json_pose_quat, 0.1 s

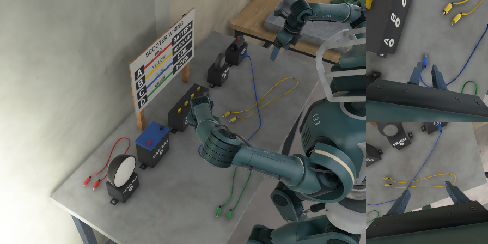R 371 -308 219, 21 -4 -98, -19 -98 0, 88. L 477 98 62, 3 -30 -95, -99 -13 0, 25. Base. Camera 54 941 1133, 36 -58 -73, -85 -52 0
{"right": {"position": [0.371, -0.308, 0.219], "rotation": [0.012, 0.990, -0.095, 0.108], "gripper": 0.088}, "left": {"position": [0.477, 0.098, 0.062], "rotation": [0.103, 0.743, -0.651, 0.113], "gripper": 0.025}, "base": [0.000, 0.000, 0.000]}

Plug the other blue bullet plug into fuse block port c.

{"left": {"position": [0.478, 0.092, 0.049], "rotation": [0.096, 0.786, -0.598, 0.125]}}
